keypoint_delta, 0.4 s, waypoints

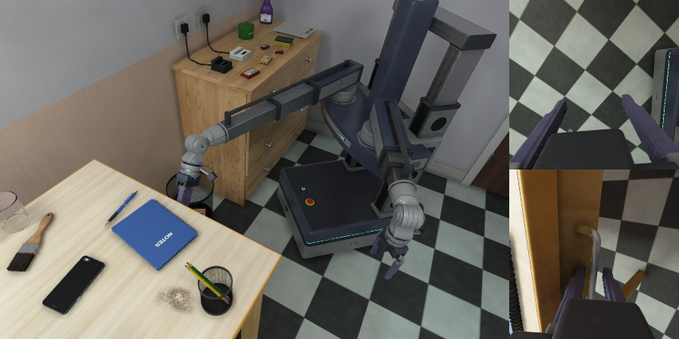R -217 846 672, -22 78 -58, 39 62 68, 24. L 441 899 532, 0 100 0, -24 0 97, 80. Camera 1523, 3 69 73, 100 -4 0

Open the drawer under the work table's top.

R498500500511517517492487484 L500500500500500500500499500
